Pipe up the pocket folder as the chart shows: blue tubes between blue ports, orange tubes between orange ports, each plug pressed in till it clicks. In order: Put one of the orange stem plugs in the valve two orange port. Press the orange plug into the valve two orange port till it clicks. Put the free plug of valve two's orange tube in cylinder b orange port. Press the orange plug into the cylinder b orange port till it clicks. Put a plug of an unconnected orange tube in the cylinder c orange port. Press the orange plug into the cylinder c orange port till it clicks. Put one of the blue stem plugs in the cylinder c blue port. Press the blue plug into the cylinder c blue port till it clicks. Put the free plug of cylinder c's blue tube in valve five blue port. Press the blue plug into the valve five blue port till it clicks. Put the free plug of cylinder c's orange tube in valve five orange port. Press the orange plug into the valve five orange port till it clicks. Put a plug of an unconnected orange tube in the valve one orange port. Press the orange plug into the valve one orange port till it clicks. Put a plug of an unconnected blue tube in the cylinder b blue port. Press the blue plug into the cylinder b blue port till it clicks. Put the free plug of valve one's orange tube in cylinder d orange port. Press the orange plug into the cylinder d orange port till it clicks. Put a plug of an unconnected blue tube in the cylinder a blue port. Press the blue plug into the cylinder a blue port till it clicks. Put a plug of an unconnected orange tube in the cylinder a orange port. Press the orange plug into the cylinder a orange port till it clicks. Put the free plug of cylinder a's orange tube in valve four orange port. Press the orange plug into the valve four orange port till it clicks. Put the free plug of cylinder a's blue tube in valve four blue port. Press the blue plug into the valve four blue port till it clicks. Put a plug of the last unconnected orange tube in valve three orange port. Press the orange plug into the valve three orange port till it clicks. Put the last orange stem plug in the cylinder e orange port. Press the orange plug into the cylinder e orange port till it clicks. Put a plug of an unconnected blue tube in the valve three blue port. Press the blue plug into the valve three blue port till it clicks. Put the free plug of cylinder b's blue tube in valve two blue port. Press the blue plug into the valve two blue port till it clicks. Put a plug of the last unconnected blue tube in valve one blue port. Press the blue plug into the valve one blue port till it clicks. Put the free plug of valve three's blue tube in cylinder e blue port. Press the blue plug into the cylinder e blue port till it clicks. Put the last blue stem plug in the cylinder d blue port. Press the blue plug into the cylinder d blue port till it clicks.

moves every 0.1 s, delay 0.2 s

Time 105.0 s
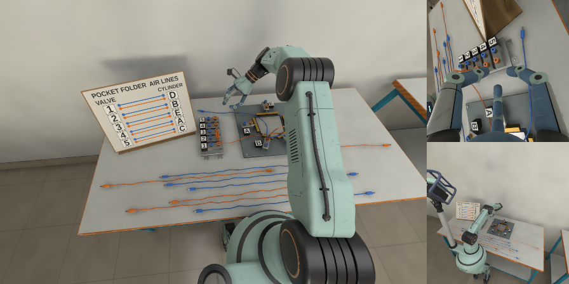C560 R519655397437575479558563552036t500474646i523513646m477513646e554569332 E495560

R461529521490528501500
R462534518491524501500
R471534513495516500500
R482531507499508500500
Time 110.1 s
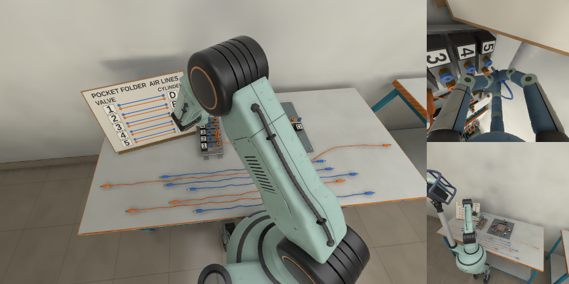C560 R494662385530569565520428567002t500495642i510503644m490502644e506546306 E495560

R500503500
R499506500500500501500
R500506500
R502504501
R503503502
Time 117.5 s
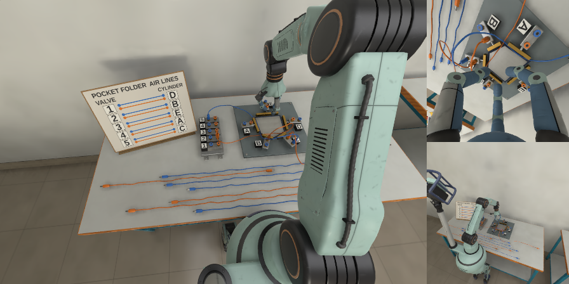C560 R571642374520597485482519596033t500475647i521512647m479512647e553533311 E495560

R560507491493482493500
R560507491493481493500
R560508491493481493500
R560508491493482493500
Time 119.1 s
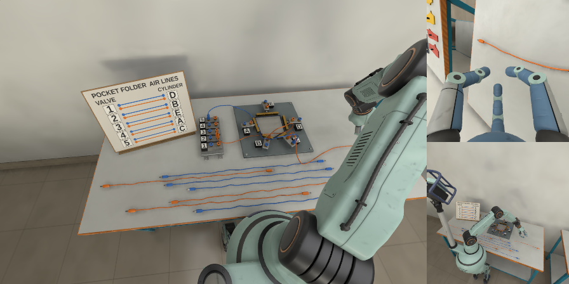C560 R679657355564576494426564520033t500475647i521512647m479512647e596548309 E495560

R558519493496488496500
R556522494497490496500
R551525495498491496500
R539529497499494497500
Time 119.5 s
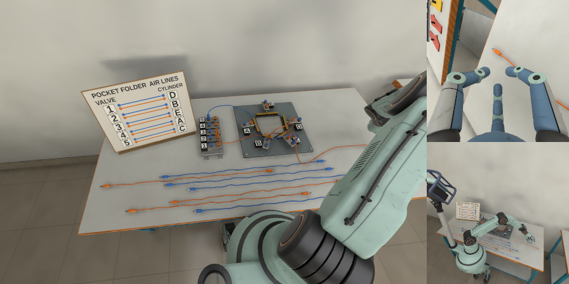C560 R705665350569573501427569501033t500475647i521512647m479512647e610561306 E495560

R525528500
R512518502501499499500
R504507502
hold
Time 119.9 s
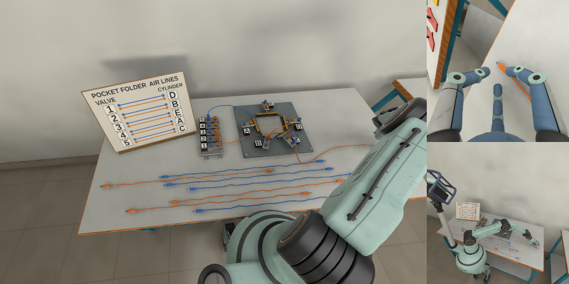C560 R720676348570571504429570495033t500475647i521512647m479512647e620578303 E495560

hold
R503507499
R507512498
R510513499
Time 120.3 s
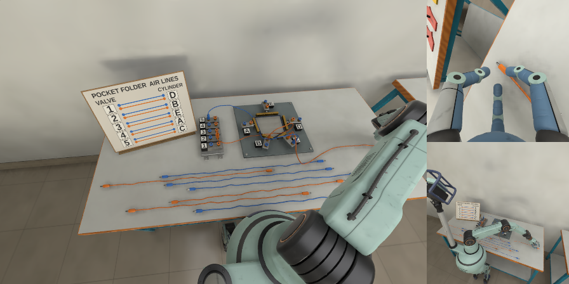C560 R720677349571570505430571495033t500475647i521512647m479512647e620580303 E495560

R510511500t500506500i494497500m506497500
R508509501t500512500i489494500m511494500
R504507501t500508500i494497500m506496500
R501505501t500506498i493496497m508495497
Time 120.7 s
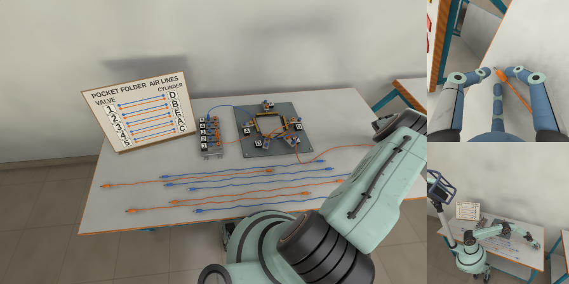C560 R724683348571571505430571495028t500478647i519511647m481511647e622587303 E495560

R500504500t500504499i496498499m504498499
Rt500506498i492496497m508496497
Rt500510496i486493493m515493493
Rt500514493i480490488m521490487
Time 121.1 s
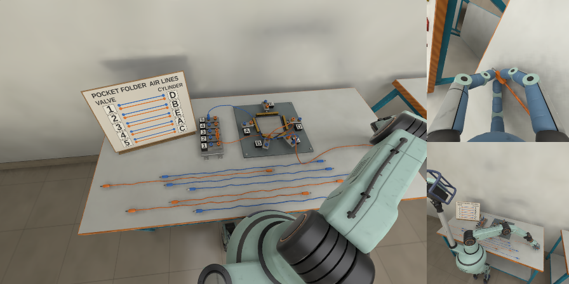C560 R725684348571570505430571495011t500487646i513505646m487505646e623590303 E495560

Rt500511494
Rt500508495i482495490m517494489
Rt500507496i483495490m517495490
Rt500506496i484496491m516496490
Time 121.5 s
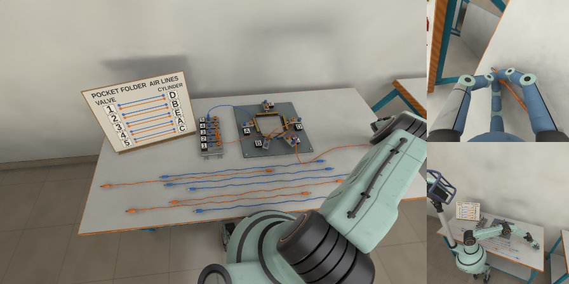C560 R725684348571570505430571495002t500494643i510502644m490501645e623590302 E495560

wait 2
R495487503500500501500t500507496i483495490m517495490
R488474506499500502500
R476464508499499505500
R465461509499499508500
R456463510498500510500i482495490
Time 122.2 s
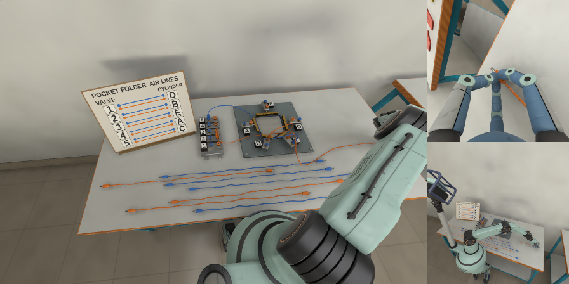C560 R721677350569572505428569495002t500494643i510502645m490502645e621584303 E495560

R450467510497499513500
R448472509498499514500
R445475508498499515500
R444476504497499517500m518495489
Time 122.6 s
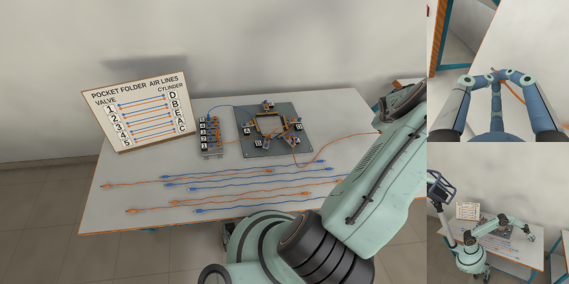C560 R701662355557582504418557492001t500494643i510502645m490502645e613563304 E495560

R443477500497499518500
R443479496497499518500
R443480493497498519500i482495489
R444481490496498520500
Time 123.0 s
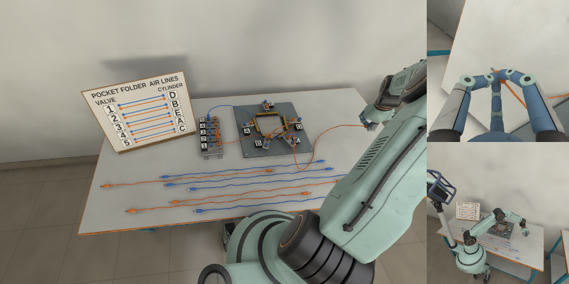C560 R676652356536593502407536489001t500494643i510502645m490502645e603548303 E495560

R445483487496499520500
R444484486497499520500
R443485485497498520500
R443488485497498520500
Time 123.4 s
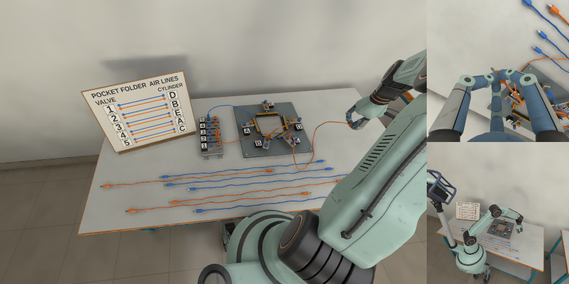C560 R651644352509600499401509486001t500494643i510502645m490502645e595537299 E495560

R444491484496499520500
R443493483496499520500
R444495482497498520500
R443498482497498519500
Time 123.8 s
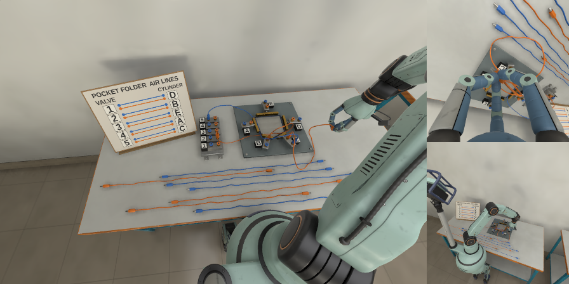C560 R625639345481598495403481485001t500494643i510502645m490502645e589529295 E495560

R443501482497499518500
R442502484497499518500
R441503486497499517500
R442505489497499515500
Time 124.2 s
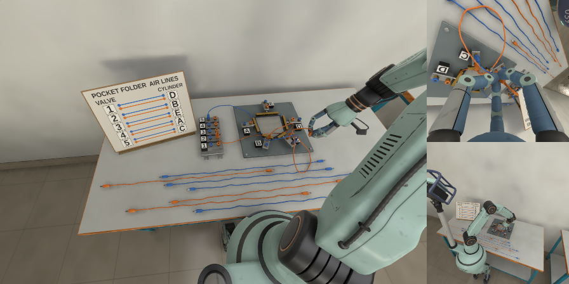C560 R599639338456589491412455483001t500494643i510502645m490502645e585526293 E495560

R442506492498499514500
R441507497498499513500
R440508502498499511500
R440509509499499508500
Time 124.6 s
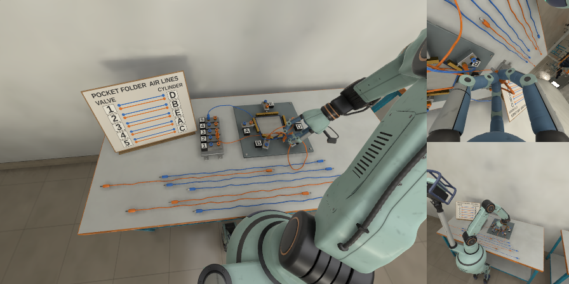C560 R573640334438578487424437484001t500494643i510502645m490502645e580525295 E495560

R444508516500500505500
R447507526
R450506535
R454506542m518495490
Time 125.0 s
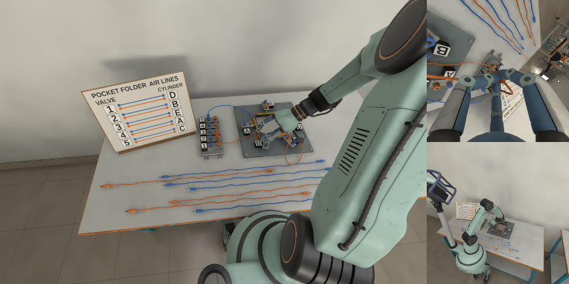C560 R547644340431571485431430484001t500494643i510502645m490502645e572527302 E495560

R458506545
R461507547
R463508549
R464509550
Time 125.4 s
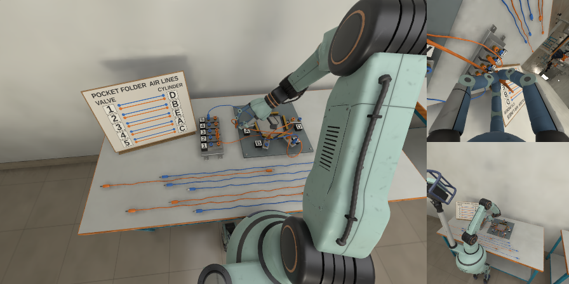C560 R528646359431571485431430484001t500494643i510502645m490502645e562534311 E495560

R466512549
R471518544
R476523536
R484525524
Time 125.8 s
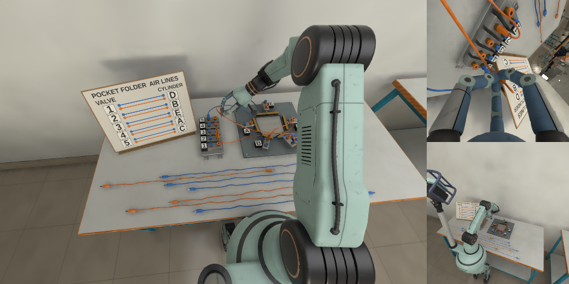C560 R513651380431571485431430484001t500495643i510502645m490502645e554547322 E495560

R492525513
R497516505
Rt500508496i482493489m519493489
hold
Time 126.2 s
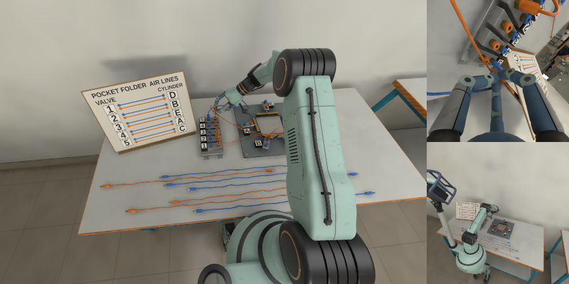C560 R508661389431571485431429484001t500495643i510502645m490502645e550562329 E495560

hold
Rm519493488
Ri481493488
R500500500500503500500
R500500499499509500500
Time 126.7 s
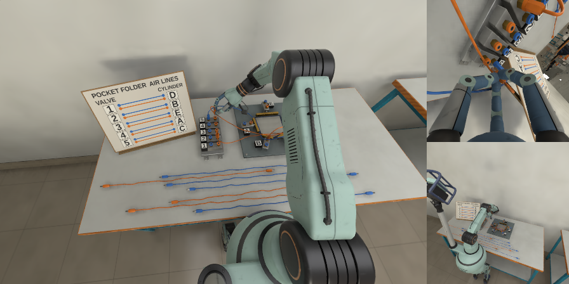C560 R507662389431571486431429484001t500495643i510502645m490502645e550562330 E495560

R500500498500515500500
R500500497500517500500
R500500497500517500500
R500500498500517500500
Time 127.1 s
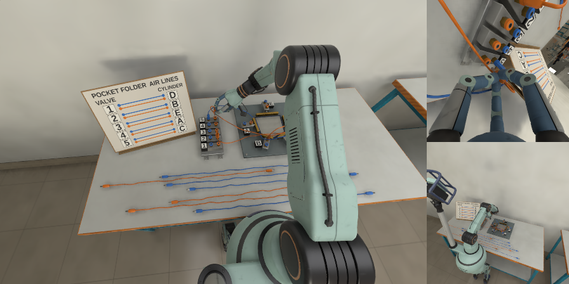C560 R507662389429571495430429493001t500495643i510502645m490502645e551558328 E495560

R500500497500518500500
R500500497500518500500
R499500497500517500500
R499500497500517500500
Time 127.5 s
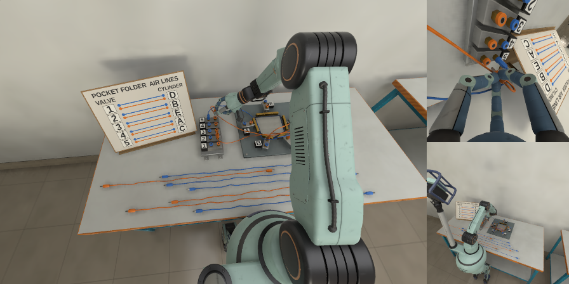C560 R507662388430570514431429512001t500495643i510502645m490502645e550550324 E495560

R500500498499515499500
R500500499
R500500499500502500500
hold
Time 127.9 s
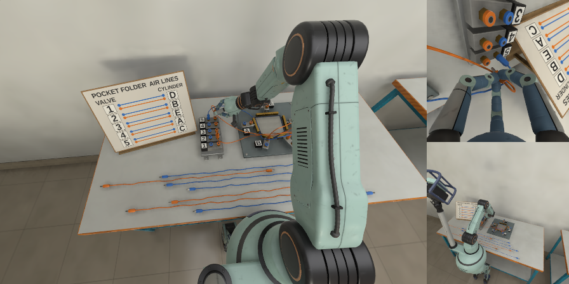C560 R507662387436571530435429529001t500495643i510502645m490502645e548544320 E495560

R500500501
hold
hold
R507492500500495500500
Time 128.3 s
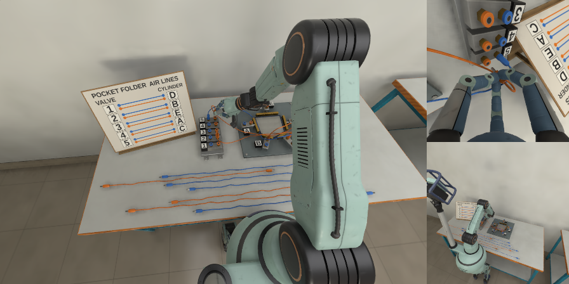C560 R507662387437571531436429530001t500495643i510502645m490502645e548544320 E495560

R514484500500489500500
R516483500500482501500
R515486501500477501500
R515489502500475500500
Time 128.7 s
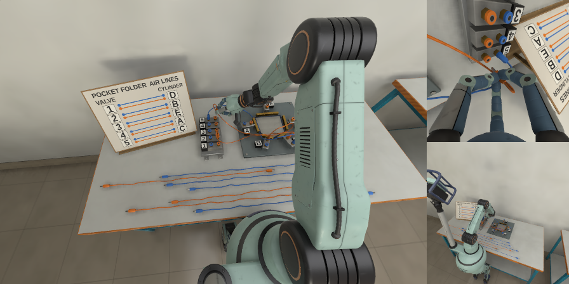C560 R510658387434571526434429525001t500495643i510502645m490502645e551543319 E495560

R515491503500474500500
R515492503500475500500
R515493502500474500500
R516494503500475500500
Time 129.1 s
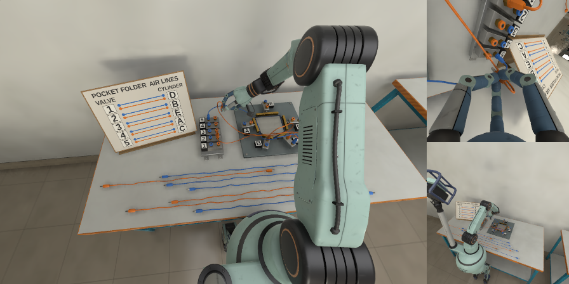C560 R517653387429571501429429500001t500495643i510502645m490502645e556549323 E495560

R517494503500475500500
R518494503500480501500
R518495503500484501500
R512497502500491500500
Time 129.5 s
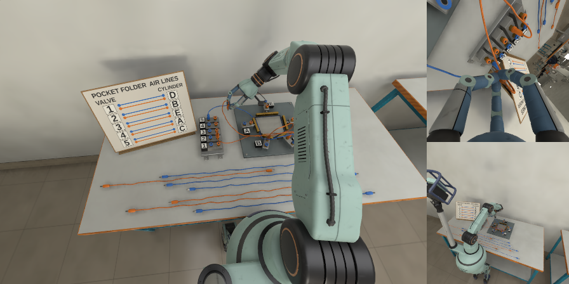C560 R524650387434571474434429473001t500495643i510502645m490502645e558561329 E495560

hold
hold
hold
R500500500
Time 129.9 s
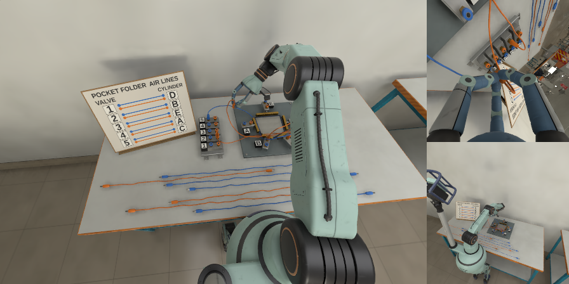C560 R530648388439571465439429464001t500495643i510502645m490502645e559567331 E495560

hold
R493502500
R483505499
R471509499
R463513500
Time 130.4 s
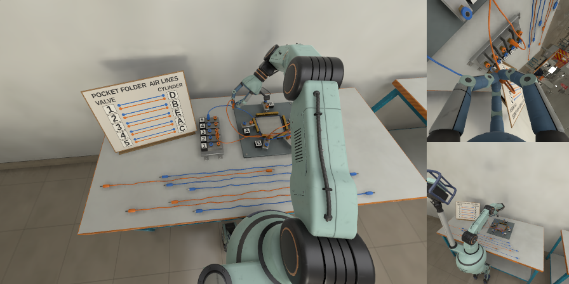C560 R529649388438571465439429464001t500495643i510502645m490502645e559567331 E495560

R462516502
R466518505
R477519505
R487519503
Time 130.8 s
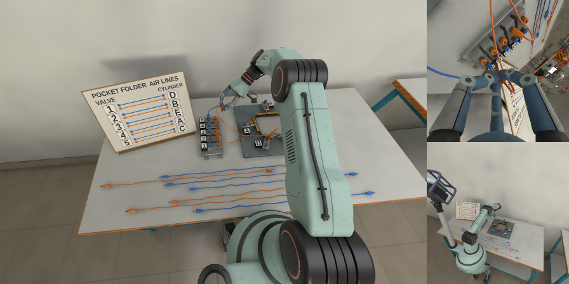C560 R514654388439571465439429464001t500495643i510502645m490502645e551570332 E495560

R495513501
hold
hold
R500500500
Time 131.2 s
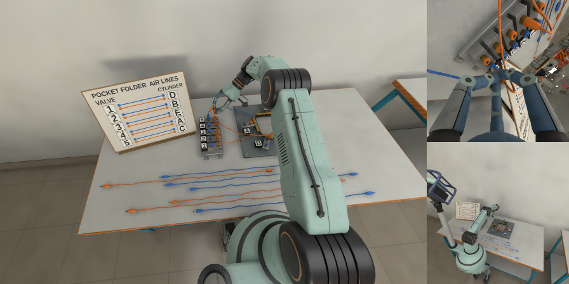C560 R507661390439571465439429464001t500495643i510502645m490502645e547577334 E495560

hold
R502502500
R505507500
R506509500
R502506500
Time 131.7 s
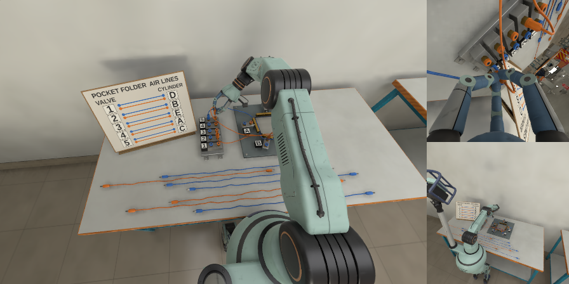C560 R508662390439571465439429464001t500495643i510502645m490502645e548578334 E495560

R498503500499500499500
R495503500
R496503500500500500500
R500502501
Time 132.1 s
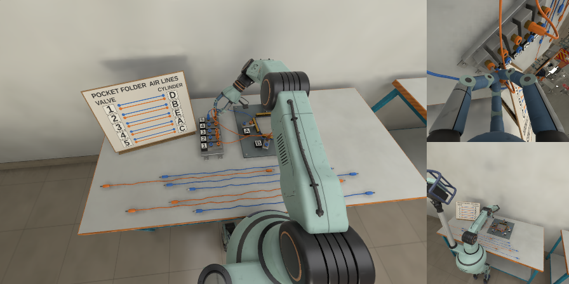C560 R508665390439571464439429464001t500495643i510502645m490502645e548580335 E495560

R502501501
R502501499
R501501498
R499500498
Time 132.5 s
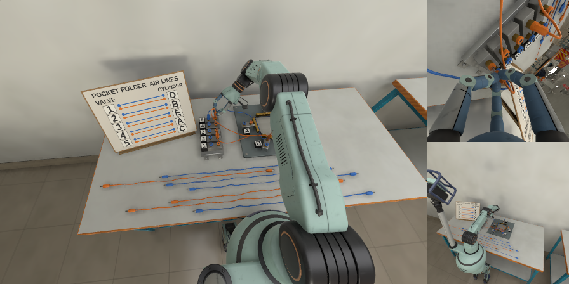C560 R508666390439571464439429464001t500495643i510502645m490502645e548581335 E495560

R499501499
R499501501
hold
hold
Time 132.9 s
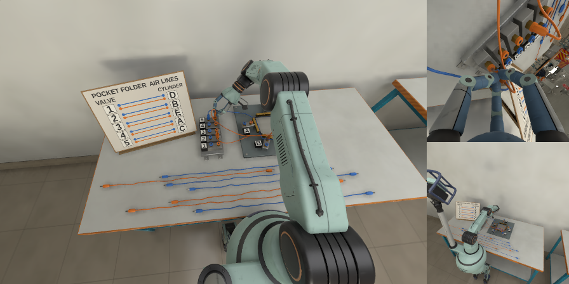C560 R508666389439571465439429464001t500495643i510502645m490502645e548580335 E495560

hold
R500502500
R500504500
R500505501
R500505501
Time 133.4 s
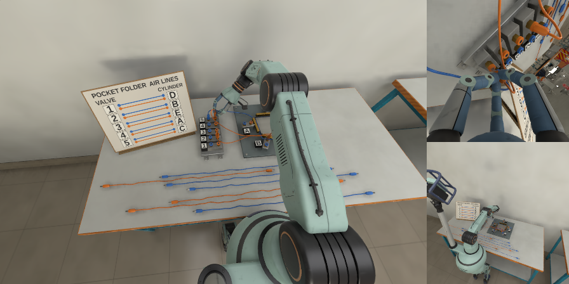C560 R508666389439571464439429464001t500495643i510502645m490502645e548581335 E495560

R500504500
hold
hold
R500504500t500510494i478490486m523490485
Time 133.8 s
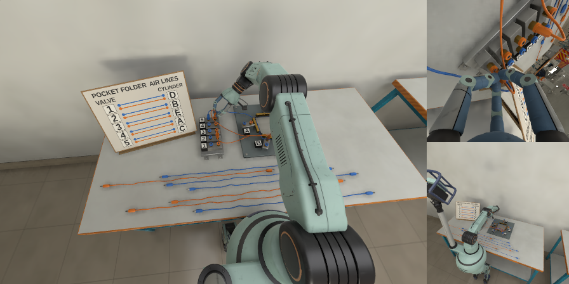C560 R508668390439571464439429464001t500496643i510503645m490502645e548582335 E495560

R500505500t500514491i474488481m527488480
R500503500501500497500t500507495i480492487m520492487
R499500499504500494500t500495501i494499496m506499496
R497496498509500486500t500487504i504505501m496505501
